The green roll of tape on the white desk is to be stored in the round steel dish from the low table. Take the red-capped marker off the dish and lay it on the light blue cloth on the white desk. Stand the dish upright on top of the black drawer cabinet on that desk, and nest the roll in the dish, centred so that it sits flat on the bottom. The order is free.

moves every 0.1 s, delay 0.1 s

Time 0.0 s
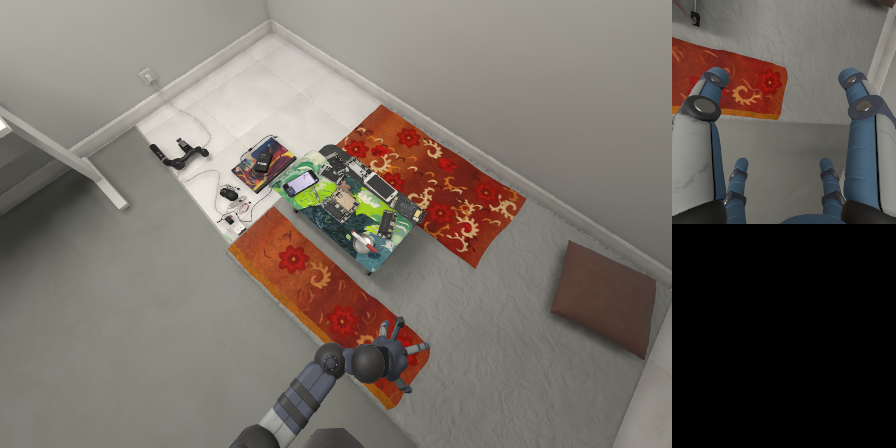C568 R540705229543590497525485404150t500414647i586500647m500586647r414500647e462639197 E542569

hold
E510494
E535481
E568463
E596447
E608441
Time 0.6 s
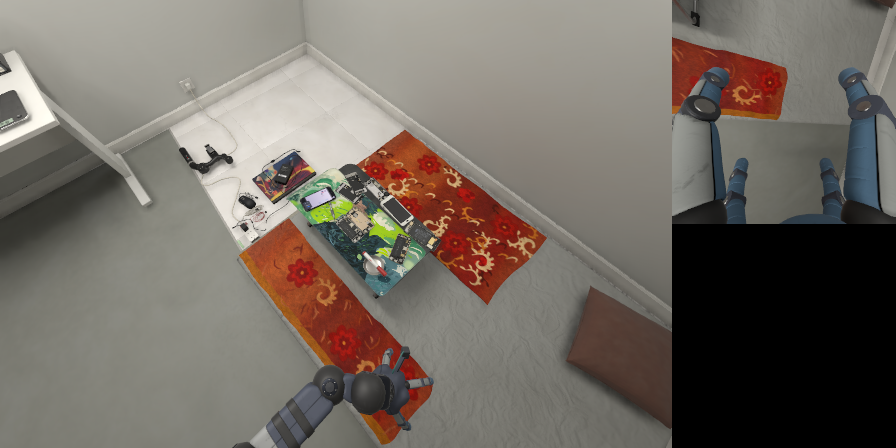C563 R538707221542590490508485402150t500414647i586500647m500586647r414500647e456641202 E551564

E600445
E572461
hold
hold
hold
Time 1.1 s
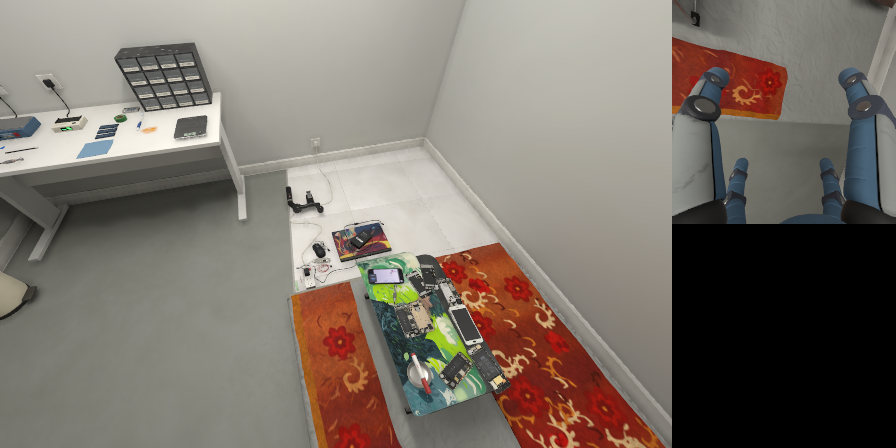C550 R529711202534590473467485407150t500414647i586500647m500586647r414500647e447645218 E575550

hold
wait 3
E492501
E471503
E440506
E407509
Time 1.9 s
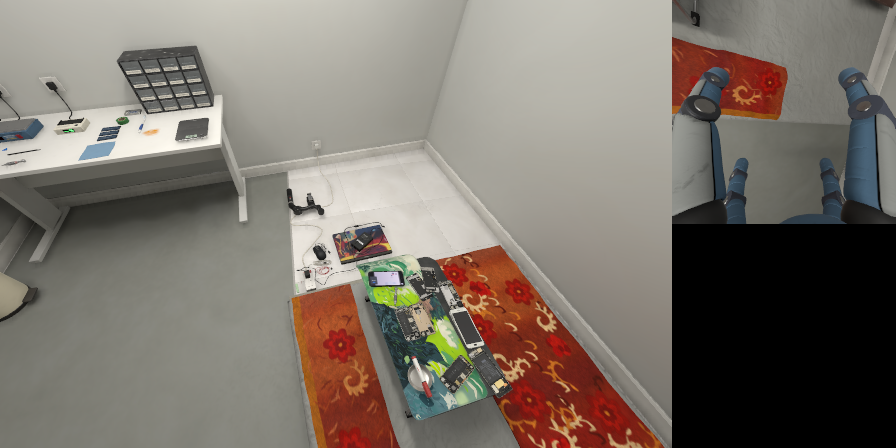C550 R530711202535590474470485406150t500414647i586500647m500586647r414500647e447645217 E574550

E378511
E358513
E349515
E351515
E364513
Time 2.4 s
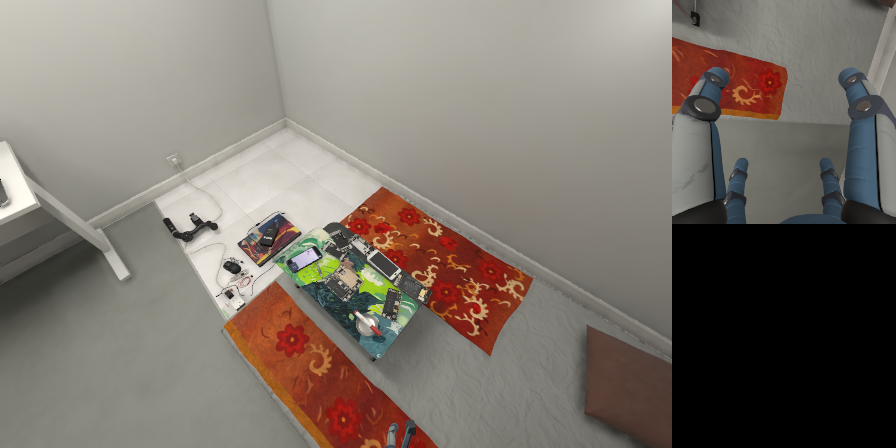C553 R540710228543590499530485406150t500414647i586500647m500586647r414500647e464644191 E538554

E387511
E418508
hold
hold
hold
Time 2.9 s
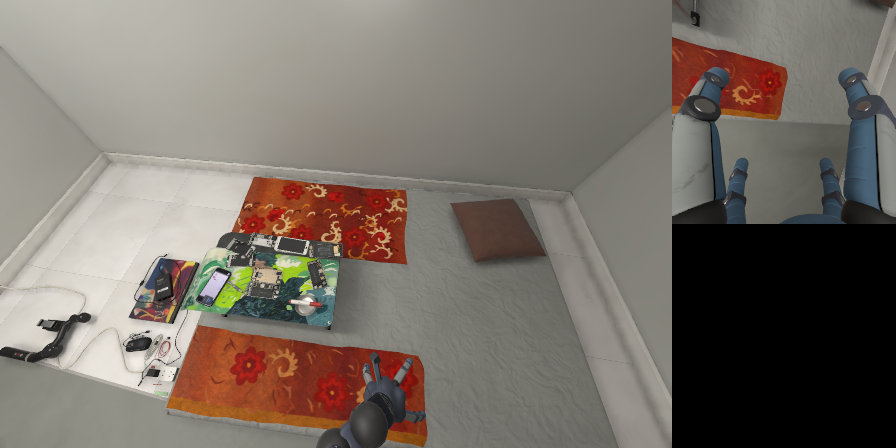C556 R535709252537590523576485437150t500414647i586500647m500586647r414500647e492643180 E506557

hold
hold
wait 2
R500500500507517505500t500502500i498500500m500498500r502500500
R500500500514535509500t500506500i494500500m500494500r506500500
R500500500517542511500t500509500i491500500m500491500r509500500
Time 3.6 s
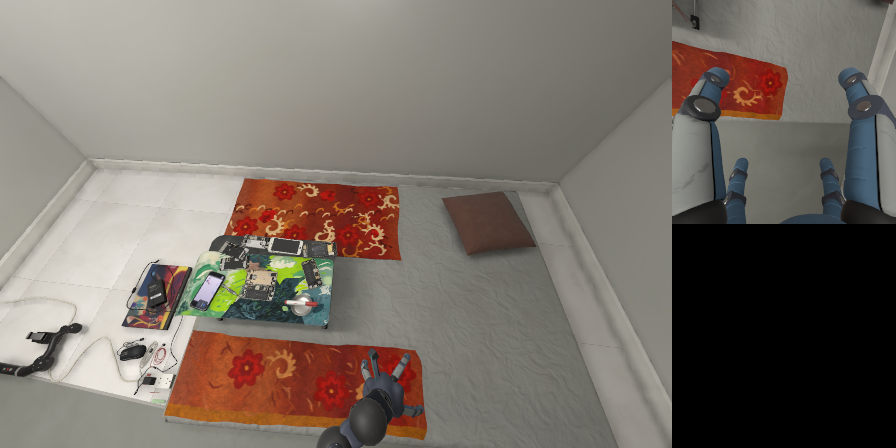C556 R535709253536590524572489432150t500415647i585500647m500585647r415500647e493643180 E504557

R500500500517542512500t500510500i490500500m500490500r510500500
R500500499517543512500t500509500i490500500m500490500r510500500
R500500500516540511500t500507500i490500500m500490500r510500500
R500500501510525506500t500505500i490500500m500490500r510500500
R500500500503509502500t500505500i489500500m500489500r511500500
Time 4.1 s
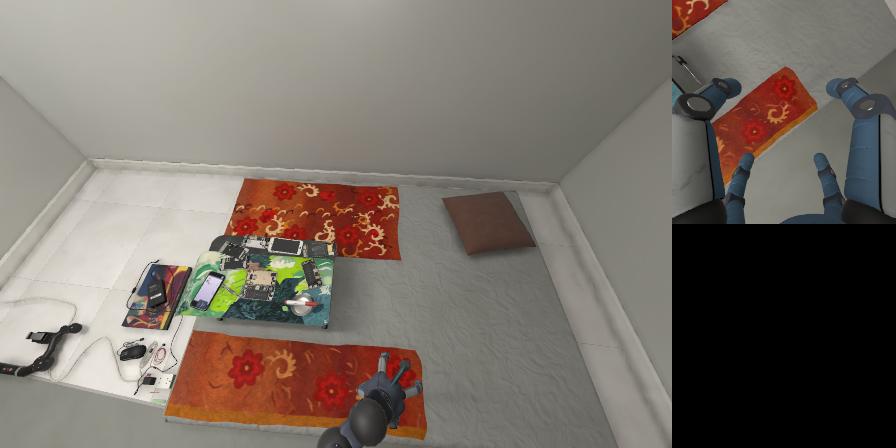C556 R535708253536590524503525403125t500429647i570500647m500570647r430500647e493643180 E504557

Rt500506500i489500500m500489500r511500500
R500500500t500508500i489500500m500489500r511500500
Rt500508500i489500500m500489500r511500500
Rt500508500i489500500m500489500r511500500
Rt500508500i489500500m500489500r511500500 B502503500
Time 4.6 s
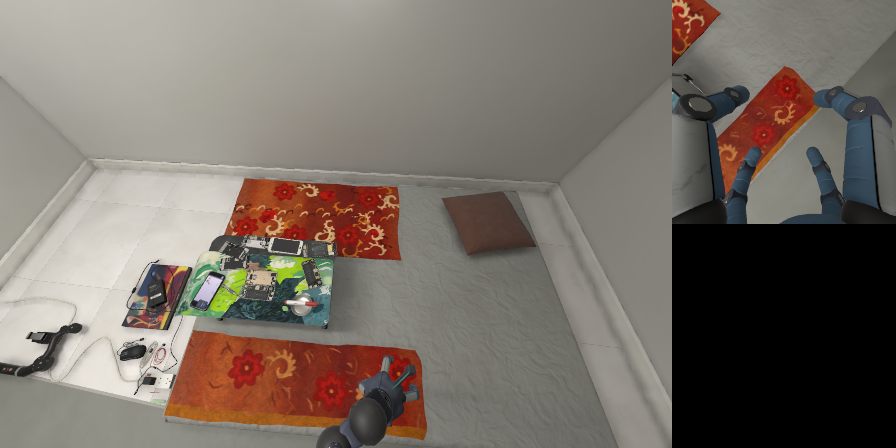C556 R535708253536590524495527404098t500440647i553500647m500553647r447500647e493643180 E504557

Rt500508500i489500500m500489500r511500500 B504509500
Rt500509500i488500500m500488500r512500500 B508517500
Rt500510500i488500500m500488500r512500500 B511524500
Rt500510499i494500499m500494499r506500499 B514530500
Rt500510499i494500499m500494499r506500499 B517535500
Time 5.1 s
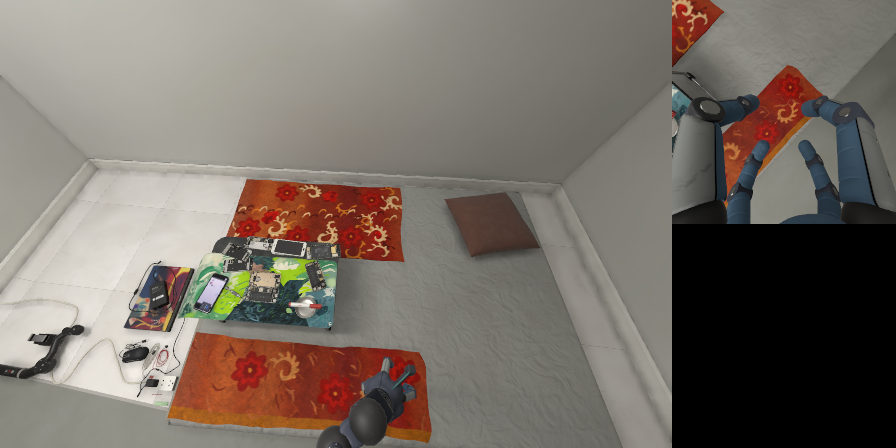C557 R535708253536590524495527404067t500453647i536500647m500536647r464500647e493643180 E504557

Rt500511500i496500500m500496500r504500500 B520541500
Ri499500500m500499500r501500500 B522546499
Rt500506498i488500496m500488496r512500496 B524551499
Rt500501500i498500500m500499500r501500500 B526555500
Rt500503501m500501501r499500501 B528559500
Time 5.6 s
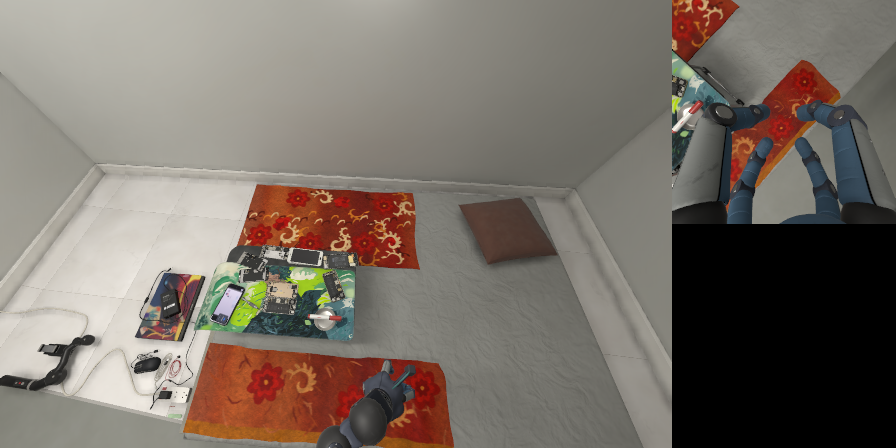C557 R535708253536590524495527404045t500468646i529500646m500529646r471500646e493643180 E504557

Rt500507498i493500497m500493497r507500497 B529562500
Rt500501500i502500501m500502501r498500501 B530564500
Rt500499500m500503501r497500501 B531565500
B532565499
B532566499
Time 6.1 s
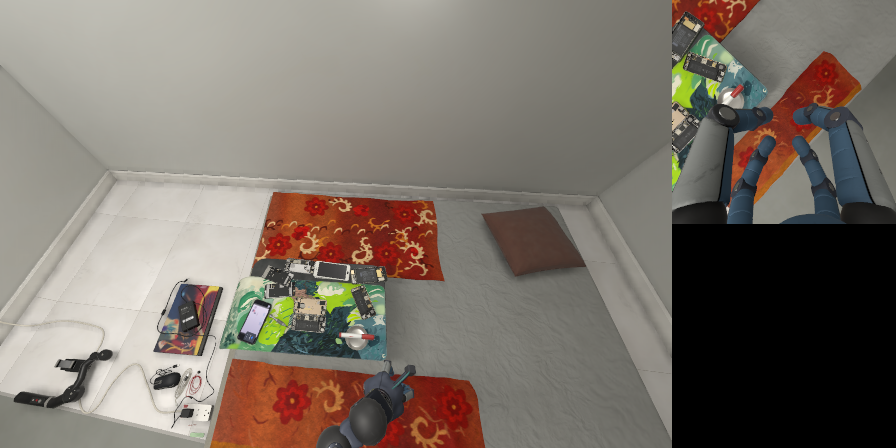C556 R535708253536590524495527404041t500471646i527500646m500527646r473500646e493643180 E504557

B531565500
B530564500
B529562500
B528560499
B527556499
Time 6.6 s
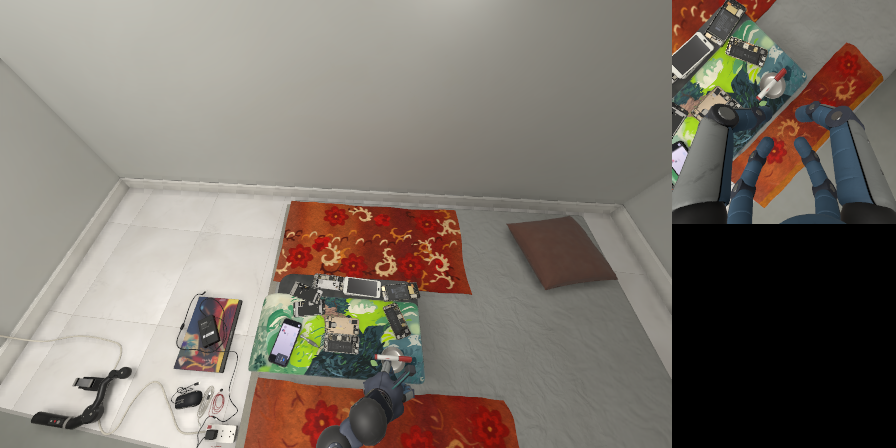C556 R535708253536590524495527404043t500470646i529500647m500530646r471500646e493643180 E504557

B525552500
B523547500
B520542500
B517536500
B515531500
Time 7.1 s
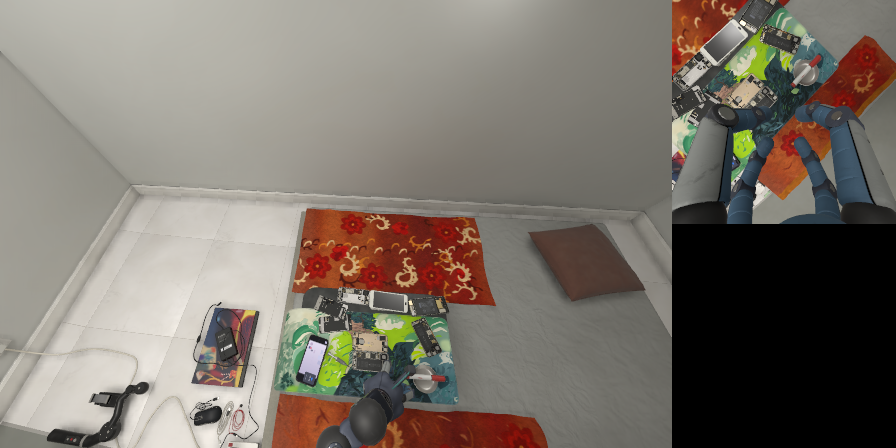C556 R535709253536590524495527404043t500470646i529500647m500530646r471500646e493643180 E504557

B512525500
B509518500
B505511500
hold
hold
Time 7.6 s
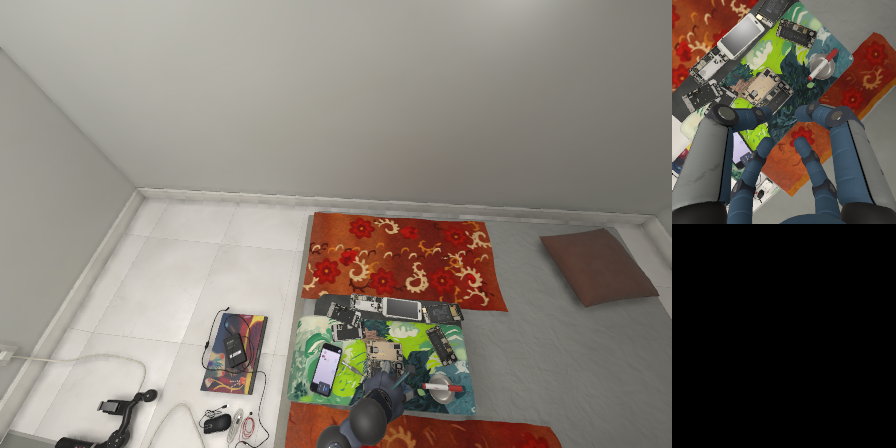C556 R535709253536590524495527404043t500470646i529500647m500530646r471500646e493643180 E504557

hold
hold
hold
R502500501500501500500
R510498505501504498500
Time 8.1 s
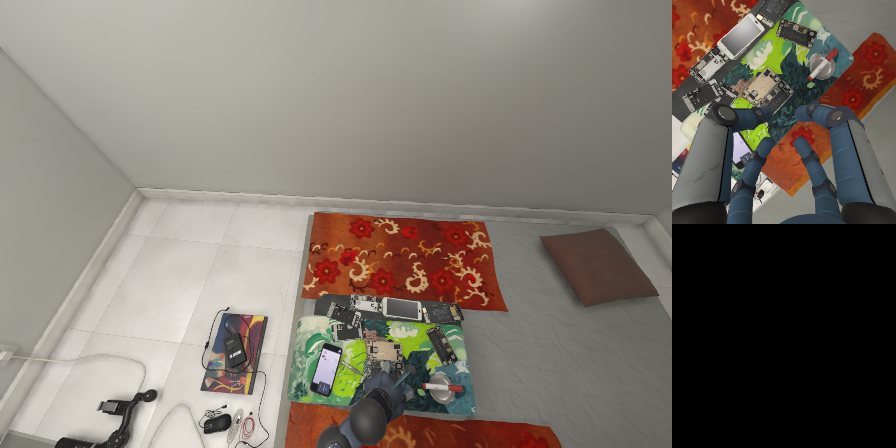C556 R535709253536590524495527404043t500470646i529500647m500530646r471500646e493643180 E504557

R526493513503510496500
R545487519506517494500
R562480519507523491500
R574473514506527488500
R580467506505528487500
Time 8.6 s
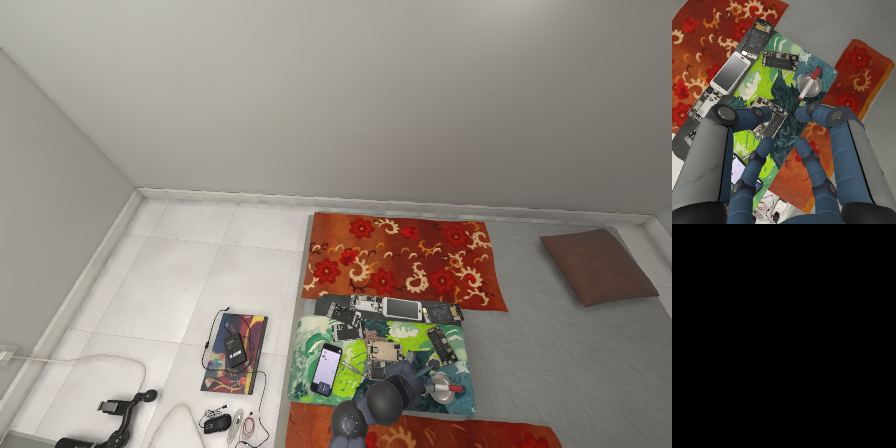C556 R553703259549585520476535409043t500470646i529500647m500530646r470500646e495642193 E504557

R579464497504528487500
R570464488503526488500
R555468485502521490500
R537477487501514493500
R518488492500507496500
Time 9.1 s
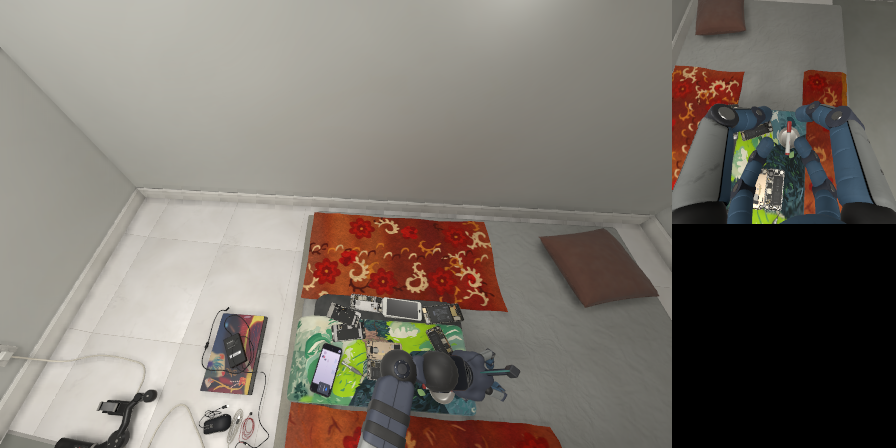C556 R591686256570572498447549431043t500470646i529500647m500530646r470500646e508634215 E504557

hold
hold
hold
hold
R500501500
R500504500e500503501
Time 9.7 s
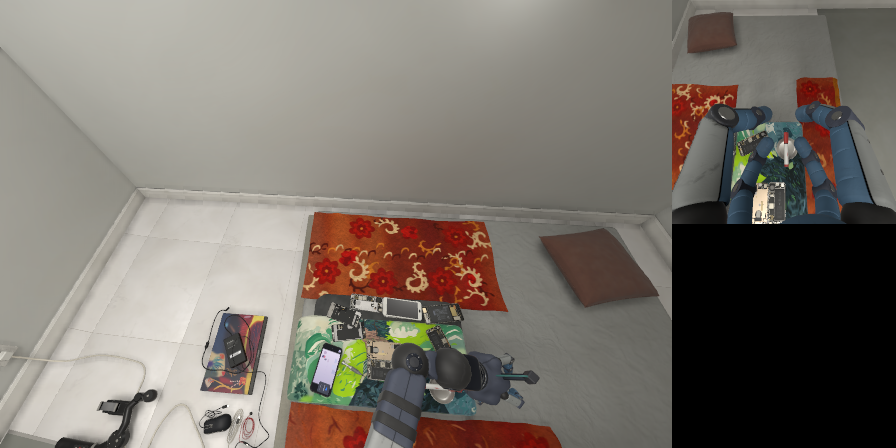C556 R596682254572569493445551434043t500470646i529500647m500530646r470500646e511633217 E504557

R500509500e500508501
R500513500e500514501
R500517500e500518501
R500521500e500520501
R500525500e500521500
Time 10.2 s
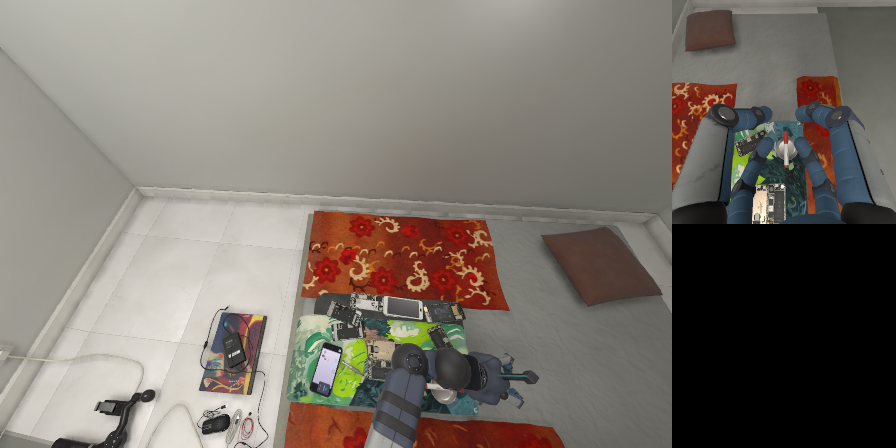C556 R596683254572569493445551434043t500470646i529500647m500530646r470500646e511633217 E504557

R500525500e500521500
R500523500e500521500
R500521500e500521501
R500520500e500521501
R500521500e500521501
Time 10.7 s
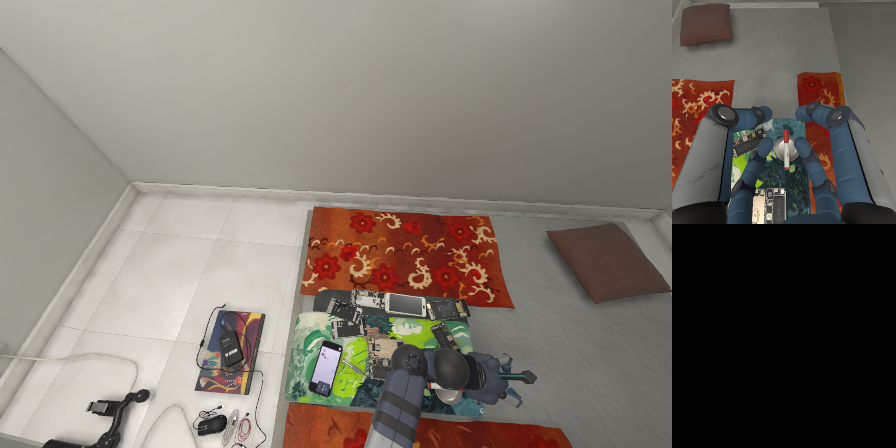C556 R596684254572569493445551434043t500470646i529500647m500530646r470500646e511633217 E504557

R500522500e500521501
R500521500e500521501
R500521500e500521501
R500520500e500521501
R500521500e500521500
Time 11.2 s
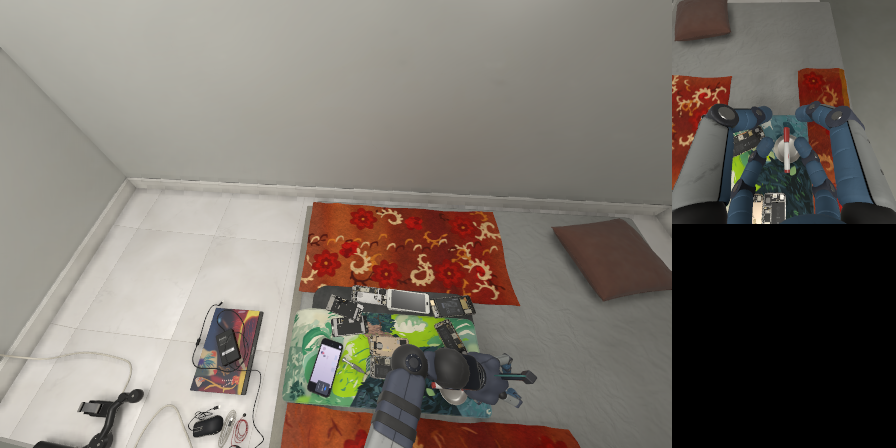C556 R596684254572569493445551434043t500470646i529500647m500530646r470500646e511634217 E504557

R500521500e500521501
R500522499e500521501
R500520500e500521501
R500521500e500521501
R500521500e500521501
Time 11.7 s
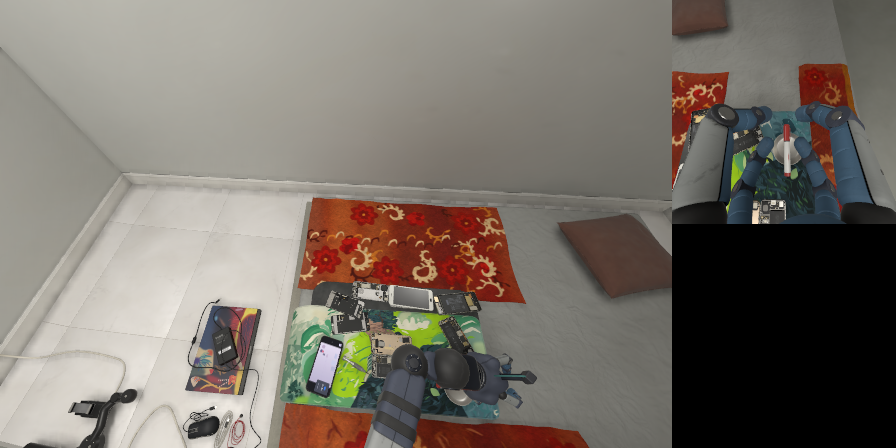C556 R596684254572569493445551434043t500470646i529500647m500530646r470500646e511634217 E504557

R500520500e500521501
R500521500e500521501
R500521500e500521501
R500522500e500521501
R500521500e500521501
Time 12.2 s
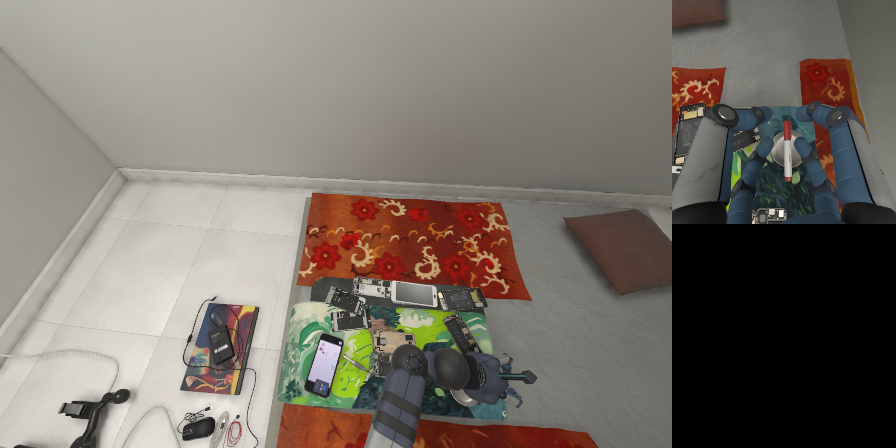C556 R596684254572569493445551434043t500470646i529500647m500530646r470500646e511633217 E504557

R500521500e500521501
R500520500e500521501
R499520500e500521501
R499518500e500521501
R500514500e500519502
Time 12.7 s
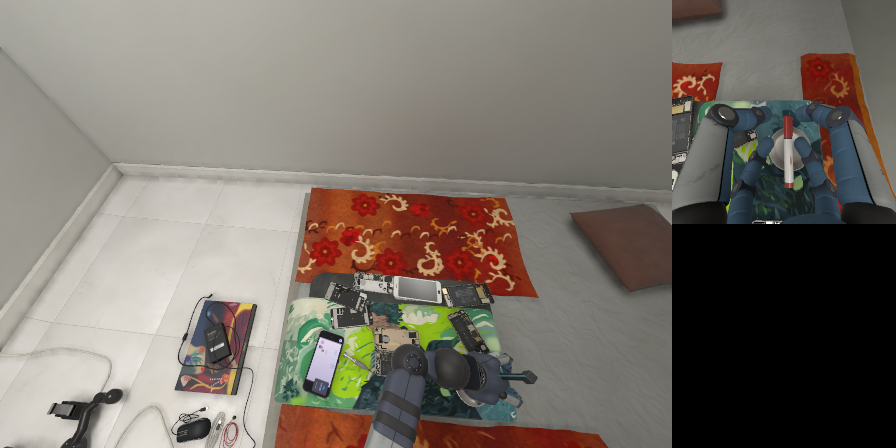C556 R596684254572569493445551434043t500470646i529500647m500530646r470500646e511634217 E504557

R500509500e501513501
R501505500e500505501
R500502500e500501501
hold
hold
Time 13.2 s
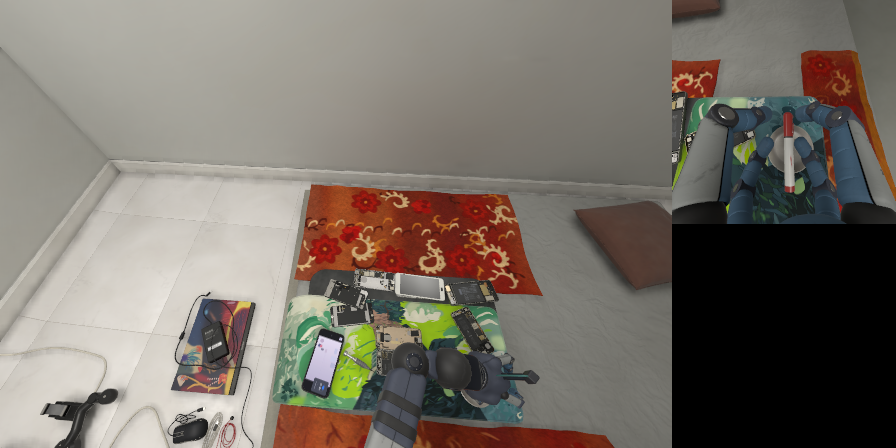C556 R596682254572569493445551434043t500470646i529500647m500530646r470500646e511633218 E504557

R500511498
R500521497
R499527495
R499528496500499500500
R499524498
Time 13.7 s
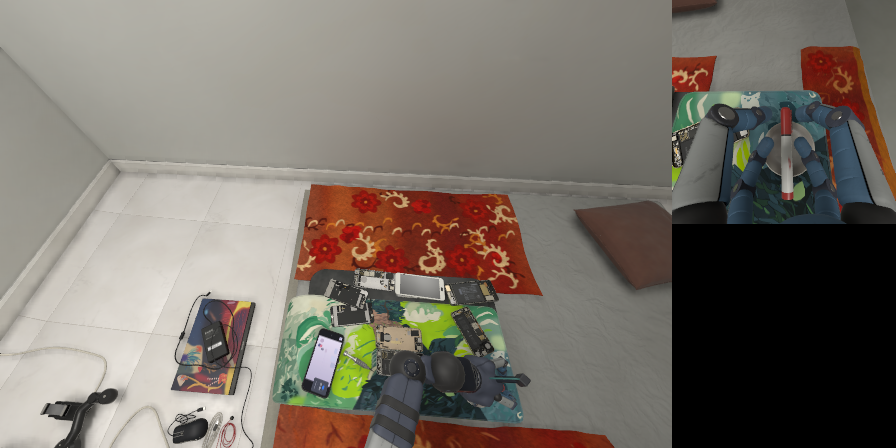C556 R595691253572569493445551434043t500470646i529500647m500530646r470500646e511633216 E504557

R500518499
R500515500
R500513500
R500508500
hold
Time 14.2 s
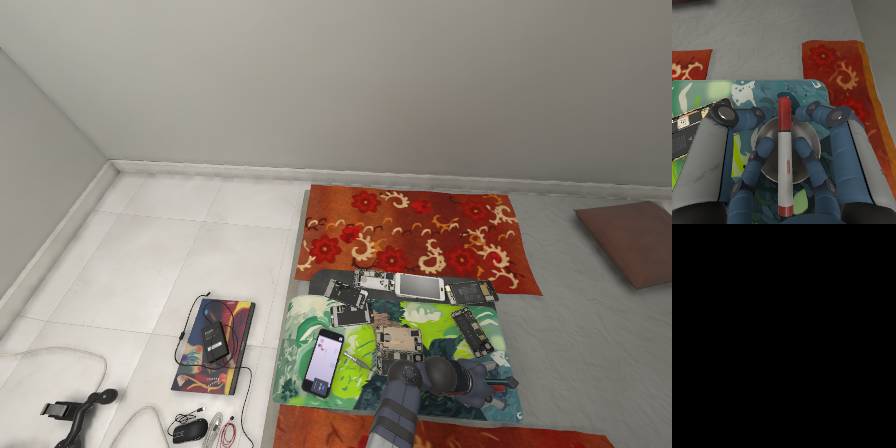C556 R595700253572569494445551434043t500470646i529500647m500530646r470500646e511634216 E504557

hold
hold
Rt500501500i498500499m500499500r501500500
R501500500t500504500i494500499m500495500r505500500
Rt500507500i491500500m500492500r508500500
Rt500510500i489500500m500489500r510500500
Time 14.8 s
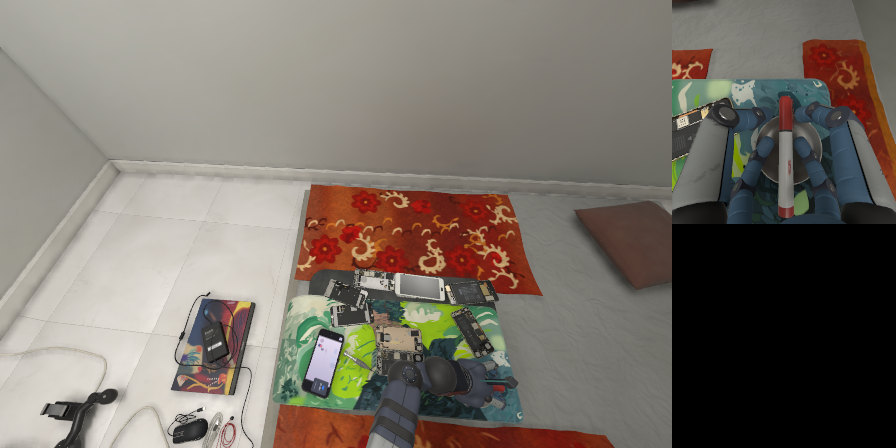C556 R595700253572569494445551434042t500471646i528500646m500529646r471500646e511633216 E504557

Rt500511500i489500500m500489500r511500500
Rt500509500i495500500m500495500r505500500
Rt500504500i496500500m499501499r499501499
Rt500500499i498500499m499495498r505502498
Rt500502498i493500496m499489496r510502496
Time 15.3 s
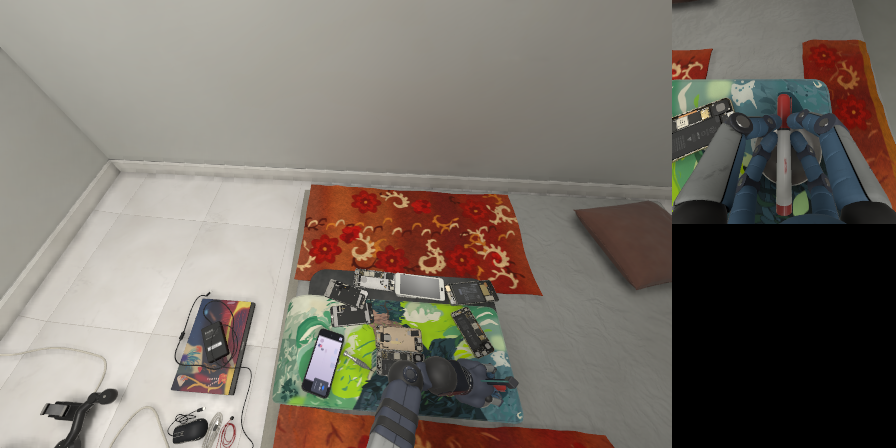C556 R596700253572569494445551434019t500485646i516500647m501520647r480498647e511633216 E504557

Rt500506496i488500493m499484493r516501493
Rt500508496i487500493m498483492r517502492
Rm496485492
Ri492500496
R500499501
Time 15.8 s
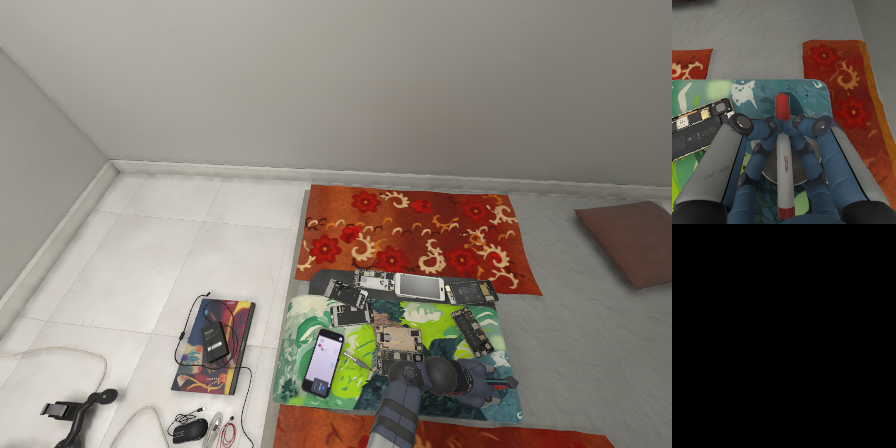C556 R596700253572569494445551434007t500490643i508500643m504514645r484495646e511633216 E504557

R500490502
R499480506501498500500
R494475520502494501500
R489475535503490502500
R483476547504486502500
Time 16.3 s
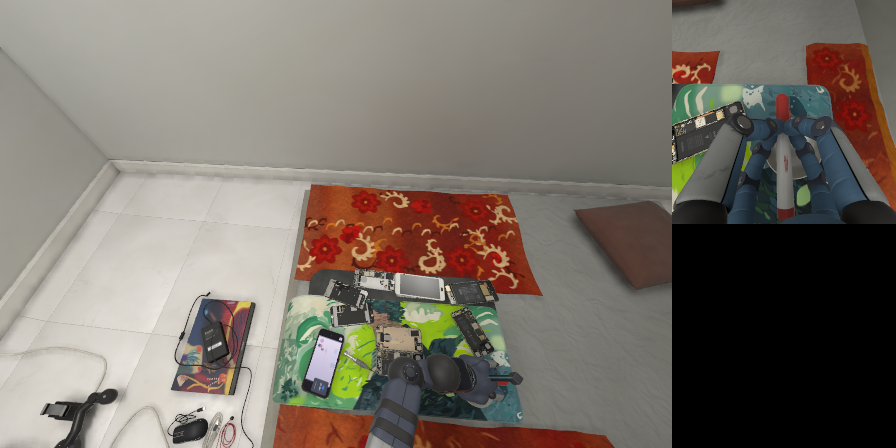C557 R595693257572570498448552432007t500491643i508501643m504513645r485495645e510634215 E504557

R478478552504484502500
R473480551504483502500
R471481551505483502500
R468481549505482502500
R466481547504482501500
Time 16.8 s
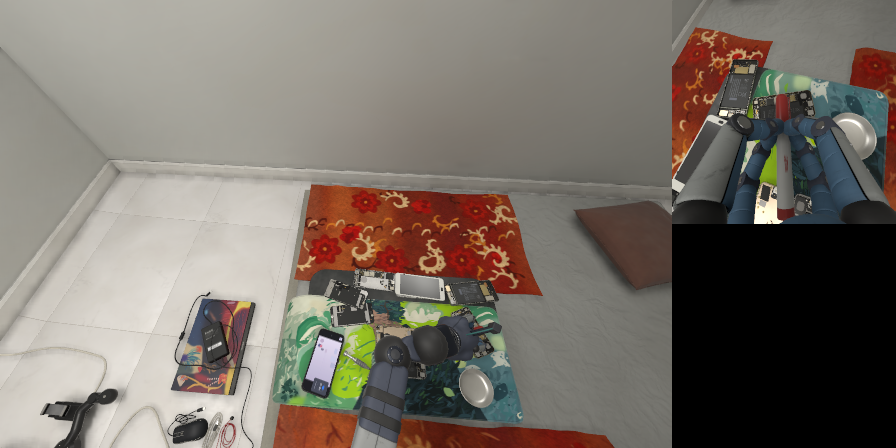C556 R582682284566572523466555424007t500491643i508501643m504513645r485495645e507633219 E504557

R463481545504482501500
R460481543504482501500
R458480540503482501500
R456480537503482501500
R454479535503481500500
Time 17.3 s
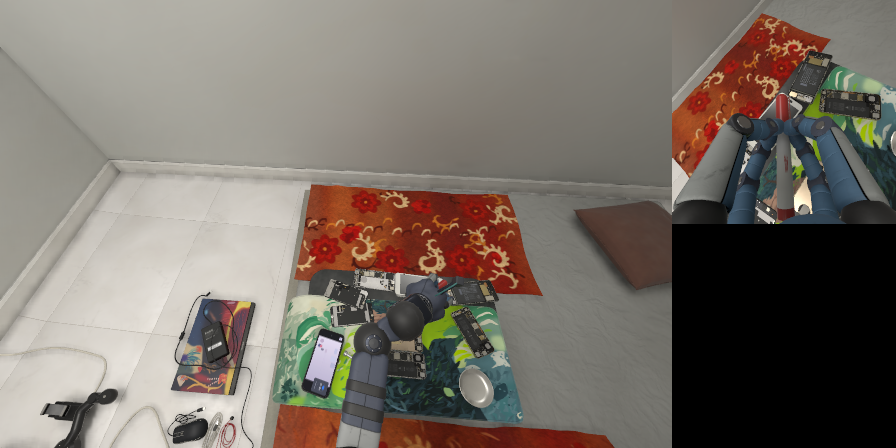C556 R562671308553570547491560420007t500491643i508501643m504513645r485495645e502632222 E504557

R451479532502481500500
R449480529502482500500
R448480526502482500500
R447479522502481499500
R446479519502481499500
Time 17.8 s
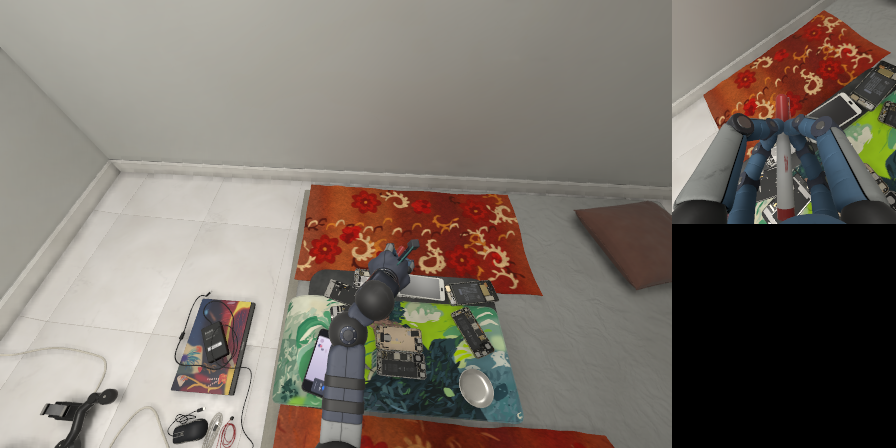C556 R535660326534568565518563424007t500491643i508501643m504513645r485495645e497631224 E504557

R445479517502481498500
R444479514502481498500
R442479510502481498500
R442480506502481497500
R441480503502481496500
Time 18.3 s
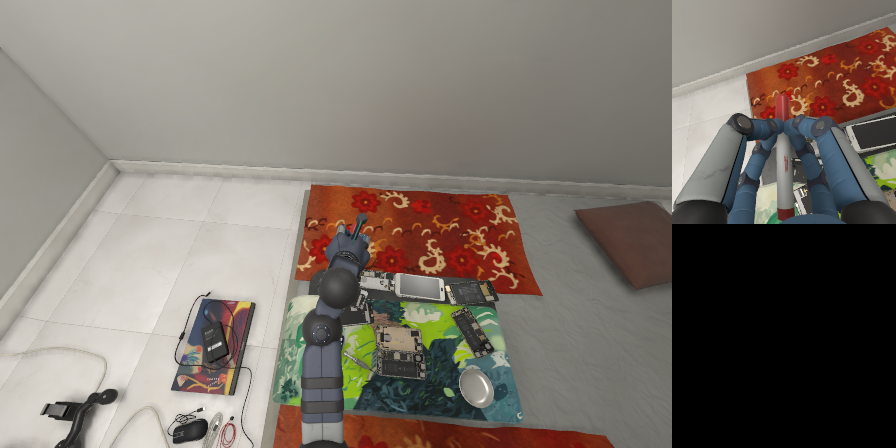C556 R505649335513565575545564437007t500491643i508501643m504513645r485495645e492631226 E504557

R441480500501481496500
R441480496501481496500
R442481493502481495500
R445483490502482495500
R449484489502484495500
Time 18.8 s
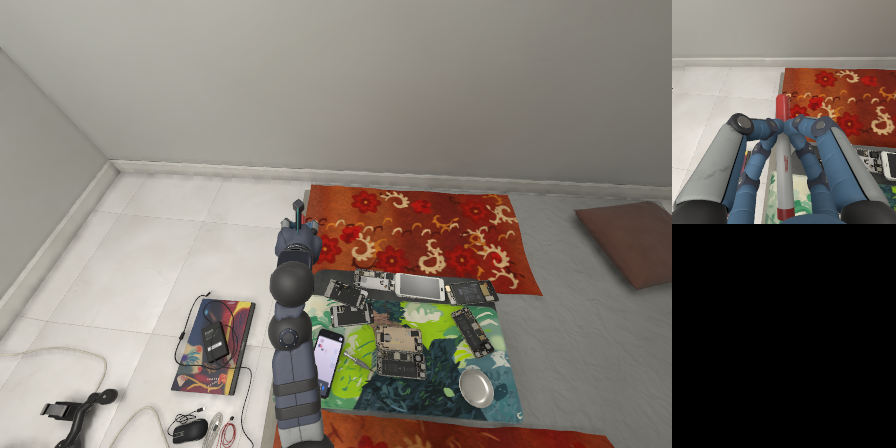C556 R473639334492563578569560459007t500491643i508501643m504513645r485495645e486630226 E504557

R461487491502487496500
R472492493501491497500
R486496496500495499500
R494499498500498500500
hold
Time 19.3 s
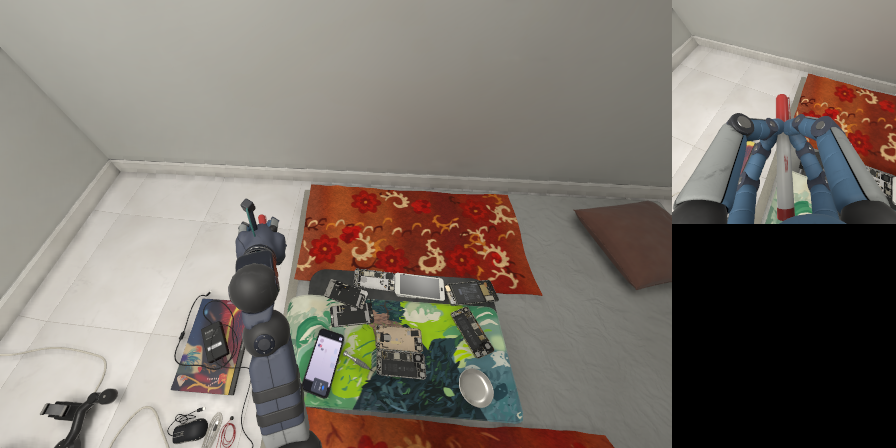C556 R455633330480562576579556476007t500491643i508501643m504513645r485495645e482629227 E504557

hold
hold
hold
R500498500
R500493500e498492500
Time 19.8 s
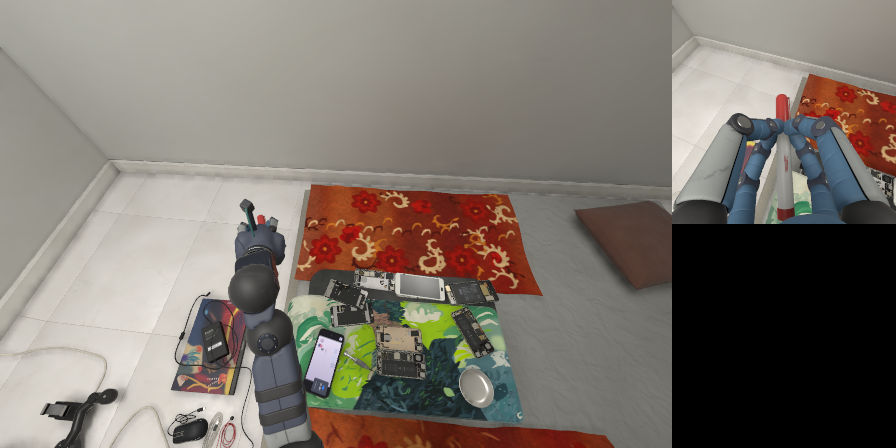C556 R455633330480562576579556476007t500491643i508501643m504513645r485495645e482629227 E504557

R500485500e499484499
R500478501e499478500
R501473500e499477502
R500473500e499477502
R500476500e499478501
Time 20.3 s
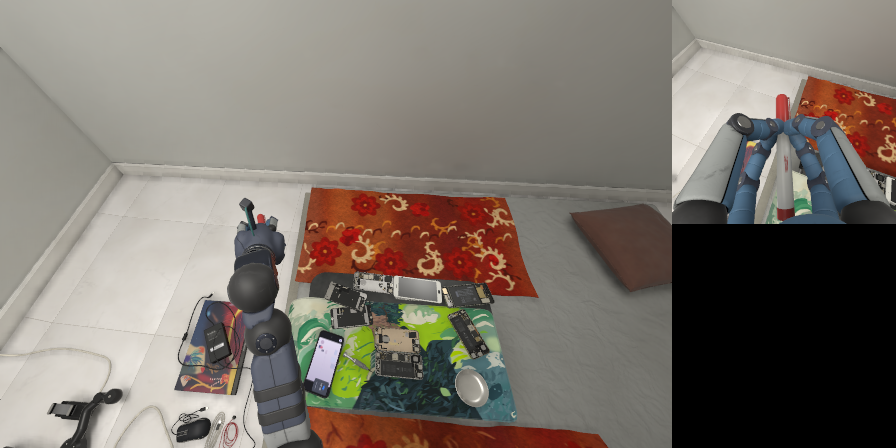C556 R455632330480562576579556476007t500491643i508501643m504513645r485495645e482627228 E504557

R500480500e499479500
R500480500e499479500
R500479500e500479500
R500479500e500479500
R500484500e500480498
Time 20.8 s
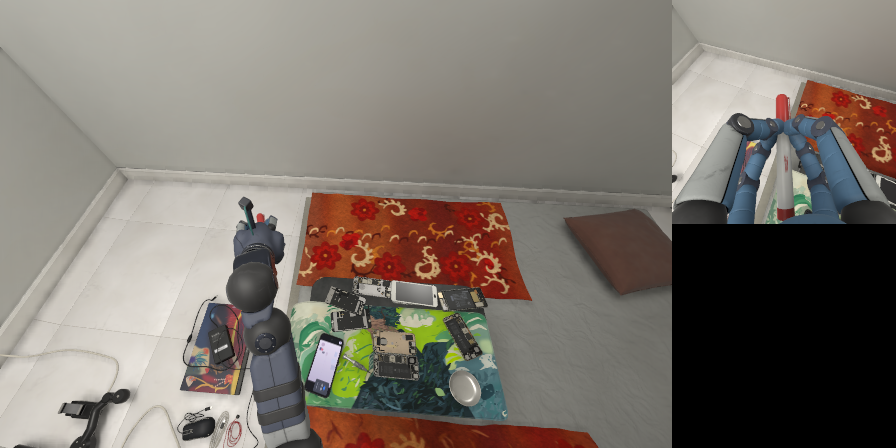C556 R455631330480562576579556476007t500491643i508501643m504513645r485495645e482628228 E504557

R500492500e500487497
hold
hold
hold
hold
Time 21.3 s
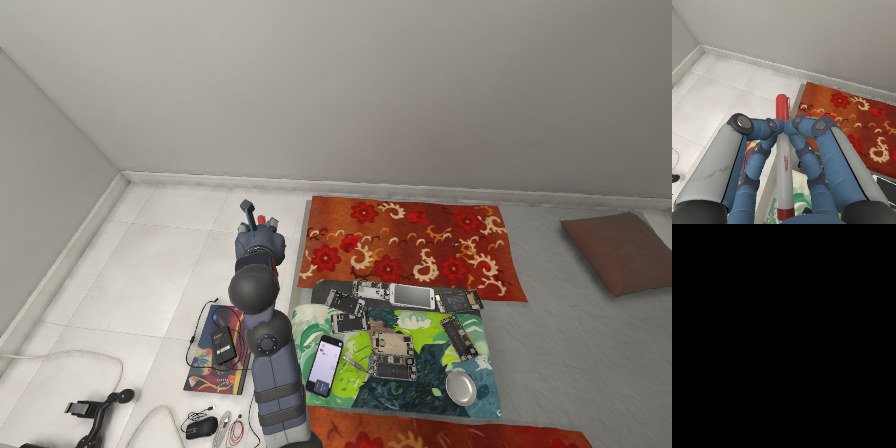C556 R455633330480562576579556476007t500491643i508501643m504513645r485495645e482629227 E504557

hold
B499501501
B498505505
B496510510
B494515514
B492519519
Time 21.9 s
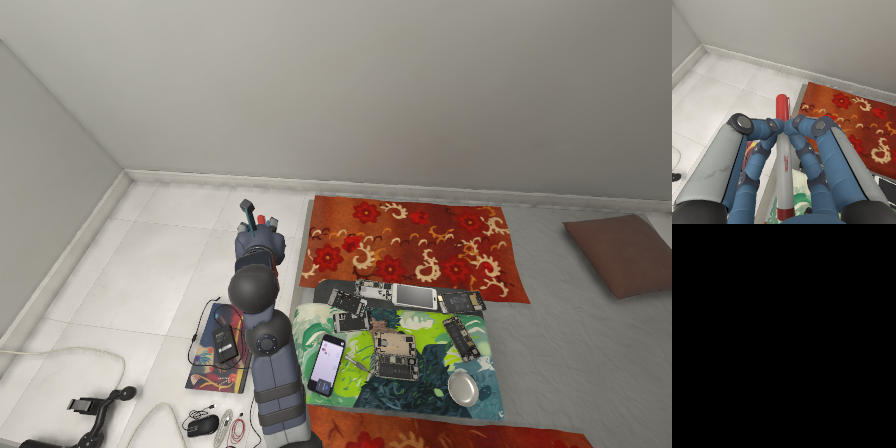C556 R455633330480562576579556476007t500491643i508501643m504513645r485495645e482629227 E504557

B490524523
B488529528
B486533532
B484537536
B482541540
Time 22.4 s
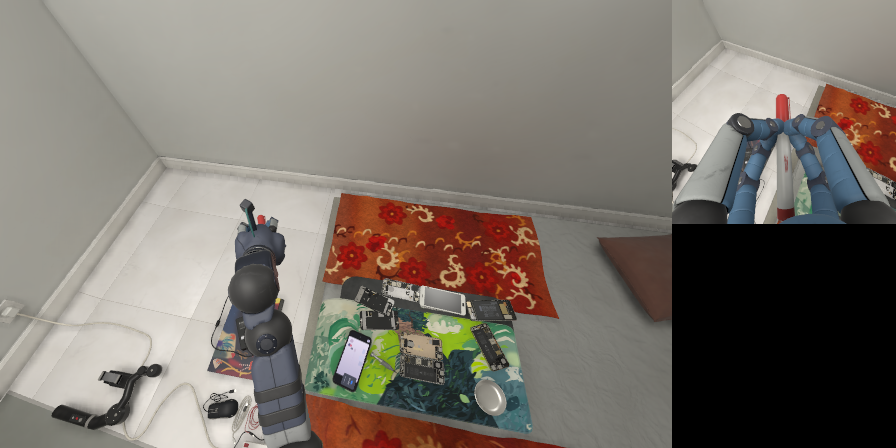C556 R455633330480562576579556476007t500491643i508501643m504513645r485495645e480629226 E504557

B480544543
B478548547
B477551550
B476554553
B474557556
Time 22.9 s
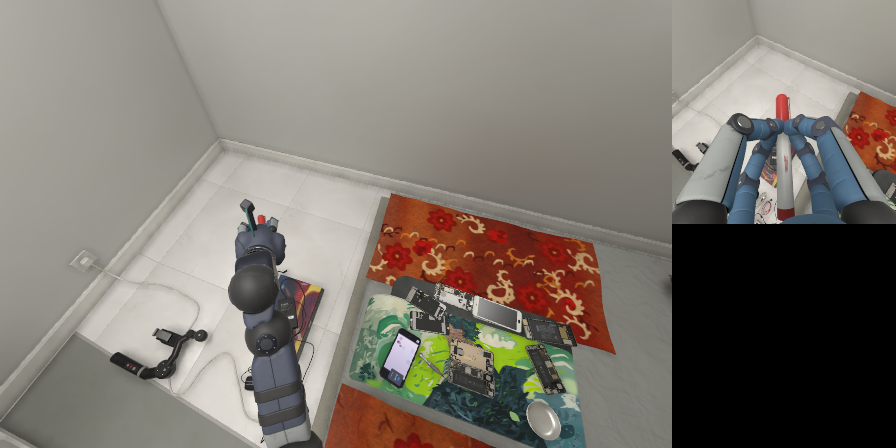C556 R455633330480562576579556476007t500491643i508501643m504513645r485495645e482629227 E504557

B472559559
B471562561
B471564563
R499500500 B470565565
B469566566
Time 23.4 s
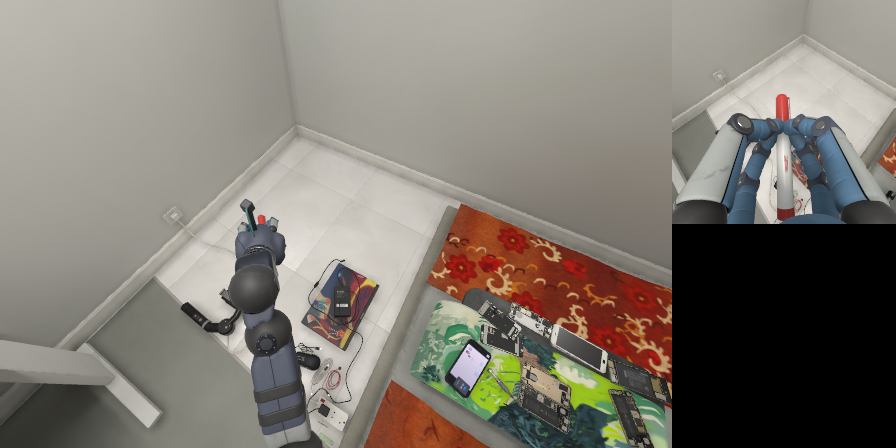C556 R455633330480562576579556476007t500491643i508501643m504513645r485495645e482629227 E504557

B468568567
B468569568
B467569568
B467569568
B467569568
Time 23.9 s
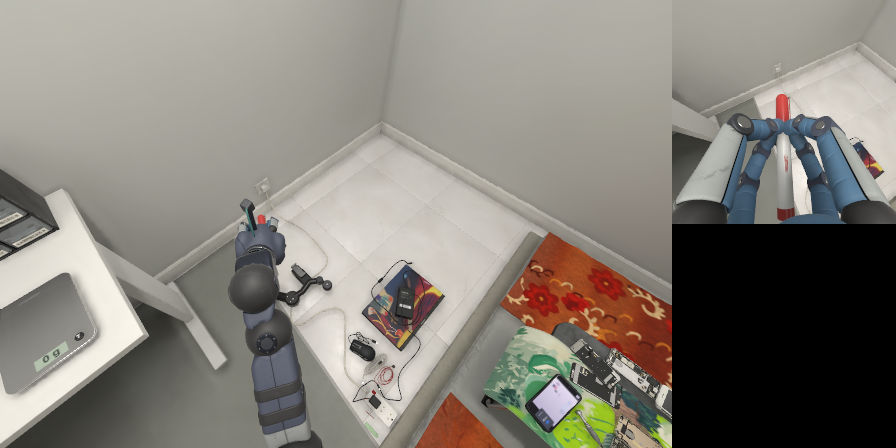C556 R455633330480562576579556476007t500491643i508501643m504513645r485495645e482629227 E504557

B468568568
B469567567
B469566566
B470565564
B471563562
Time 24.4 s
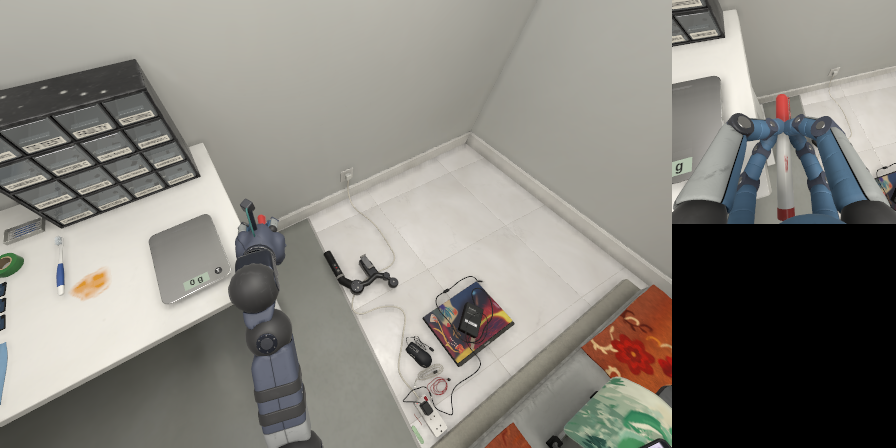C556 R455633330480562576579556476007t500491643i508501643m504513645r485495645e482629227 E504557

B472561560
B473559558
B474556556
B475553553
B477550550
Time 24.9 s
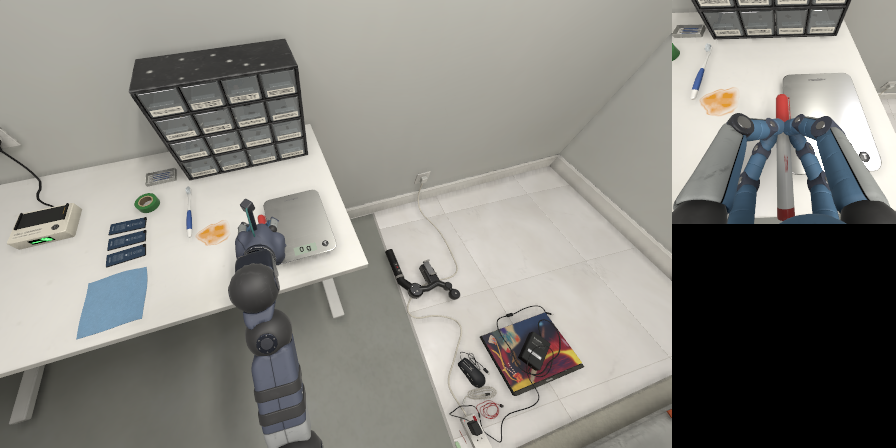C556 R455633330480562576579556476007t500491643i508501643m504513645r485495645e482629227 E504557

B479547546
B481544542
B483540539
B485536535
B487531531
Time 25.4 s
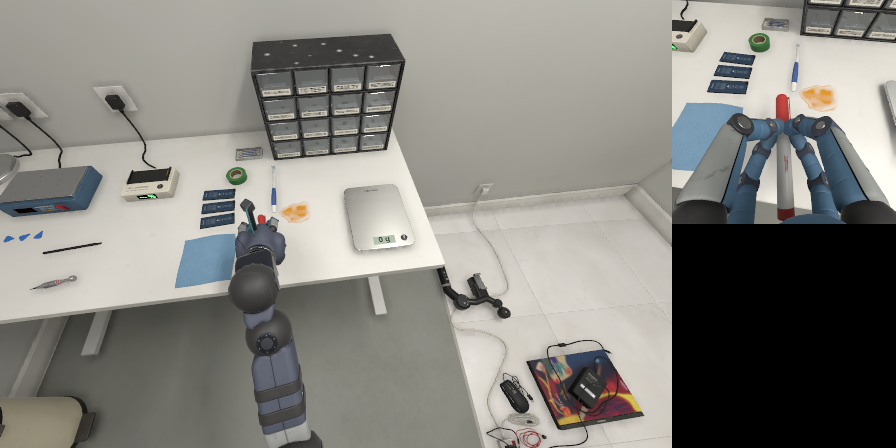C556 R455633330480562576579556476007t500491643i508501643m504513645r485495645e482629227 E504557

B489527526
B490523522
B492519518
B494514513
B497508508
